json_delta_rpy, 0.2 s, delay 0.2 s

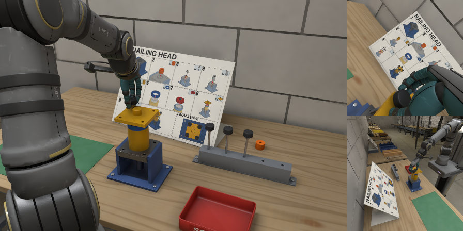R 526 144 219, -2 1 -100, 99 13 -2, 30, tips 13 18 104, 20 60 105, 6 61 105. Base. Camera -174 -268 605, 82 33 -47, 38 -92 0

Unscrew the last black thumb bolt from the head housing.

{"arm": {"position": {"x": -0.2, "y": 0.1, "z": 0.8}, "rotation": {"roll": -0.1, "pitch": -0.2, "yaw": -24.9}}}
